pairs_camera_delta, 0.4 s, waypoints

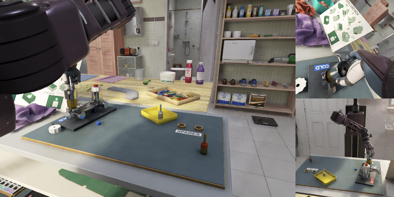R -326 -33 770, 0 95 30, -25 -29 92, 44, tips 12 11 104, 20 67 105, 5 67 105, -9 35 47, -18 35 43. Base. Camera 1155, -1 -95 -30

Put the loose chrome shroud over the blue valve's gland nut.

position x=+1 y=+6 z=+2 rotation rx=+0.1 ry=+0.3 rz=-0.7 grip=-15 thumb thumb_x=+1 thumb_y=+15 thumb_z=-2 index index_x=-1 index_y=-8 index_z=-1 middle middle_x=+0 middle_y=-8 middle_z=-2 ring ring_x=+0 ring_y=+0 ring_z=+0 little little_x=+0 little_y=+0 little_z=+0 | base forward=+0 left=+0 turn_left=+0.0
